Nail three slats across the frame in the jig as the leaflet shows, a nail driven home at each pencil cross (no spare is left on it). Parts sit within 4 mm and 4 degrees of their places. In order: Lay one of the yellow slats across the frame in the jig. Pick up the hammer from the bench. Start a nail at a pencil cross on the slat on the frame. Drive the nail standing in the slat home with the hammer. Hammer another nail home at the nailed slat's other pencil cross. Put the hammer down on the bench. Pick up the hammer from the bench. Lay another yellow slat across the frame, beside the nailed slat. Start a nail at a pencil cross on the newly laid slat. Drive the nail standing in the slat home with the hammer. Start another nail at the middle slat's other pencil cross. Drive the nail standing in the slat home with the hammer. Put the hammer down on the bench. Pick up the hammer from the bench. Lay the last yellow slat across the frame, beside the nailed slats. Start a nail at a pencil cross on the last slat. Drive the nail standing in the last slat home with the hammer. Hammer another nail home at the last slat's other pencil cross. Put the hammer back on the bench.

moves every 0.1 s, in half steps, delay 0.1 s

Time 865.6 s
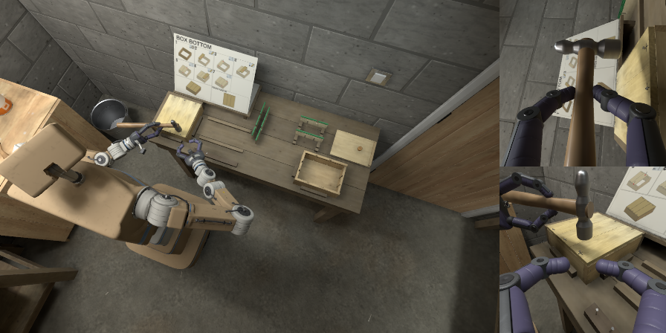C572 R416814386450524583585500552028t500478630i500522630e484776287 L384814403585490551511599500015t500517645i500485646e270808370

L485334540499500461500t500471485i500536478
L491430514500500484500
L494486499
L497492497501500496500
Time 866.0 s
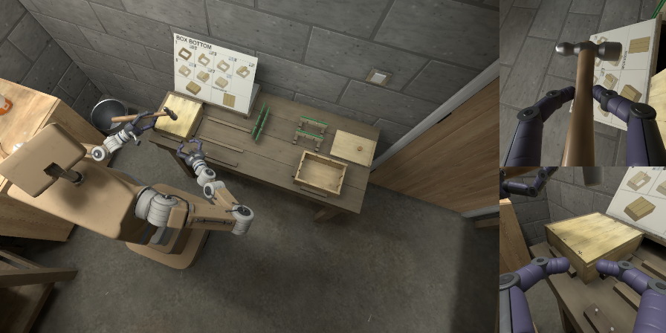C572 R416814386449524583585500552028t500478630i500522630e484776287 L382790409582475551530595499015t500517645i500485646e270805376

hold
hold
L498500500501500494500
L497504497502500490500
